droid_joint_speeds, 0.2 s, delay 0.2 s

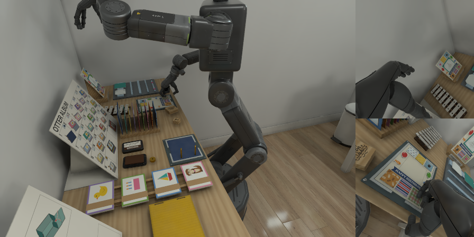R joints -10 48 -32 129 18 -63 30, 267 -202 813, -12 -5 -99, 92 37 -13, 27, tips 16 18 107, 16 76 107, 6 43 72, -10 39 63, -21 39 57. L joints 99 11 -66 75 60 -95 55, 562 -7 1268, 1 -5 -100, -100 6 -1, 96, tips 15 12 123, 21 -106 124, 4 -106 125, -13 -107 122, -28 -104 102. Torso joints 385. Base. Camera 30 986 1419, 14 -83 -54, -99 -13 -5

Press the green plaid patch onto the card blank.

[0.01, -0.03, -0.02, -0.05, -0.02, 0.02, -0.01, 0.72, 0.000, 0.000, 0.000, 0.000, 0.000, 0.000, 0.000, 0.000, 0.000, 0.000, 0.005, 0.001, 0.000, 0.000, 0.000, 0.00, 0.00, 0.00, 0.00, 0.00, 0.00, 0.00, 0.00, 0.000, 0.000, 0.000, 0.000, 0.000, 0.000, 0.000, 0.000, 0.000, 0.000, 0.000, 0.000, 0.000, 0.000, 0.000, 0.000, 0.000, 0.000, 0.00]
